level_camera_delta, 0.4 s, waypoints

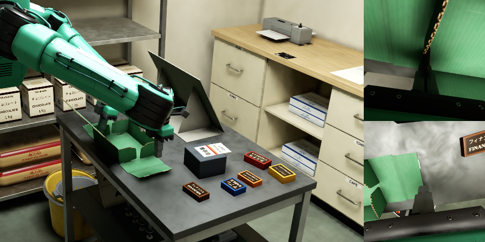R -32 823 1507, 0 100 1, 54 1 -84, 0. L -273 891 1784, -26 95 -17, 54 0 -84, 2. Base. Camera 1763, 3 42 91, 100 -6 0

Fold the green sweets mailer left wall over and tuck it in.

R508504490500501500500 L499502499500500500498 B500500500
